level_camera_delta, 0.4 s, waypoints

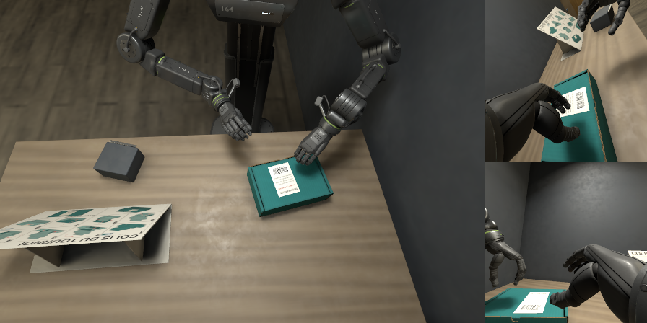R 44 638 411, 73 46 -51, -13 -64 -76, 50, tips 12 8 105, 18 71 106, 3 71 106, -11 71 102, -23 73 91. L 227 677 355, 0 100 -1, 75 1 67, 34, tips 13 -16 105, 18 -63 106, 3 -63 106, -11 -63 102, -23 -65 92. Base. Camera 829, 4 90 43, 100 -4 0

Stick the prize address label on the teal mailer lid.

R500500500500500500501t500500500i500500500m500500500r500500500 L578466530501485500511t500508500i500492500m500492500r500492500l500492500 B500500500
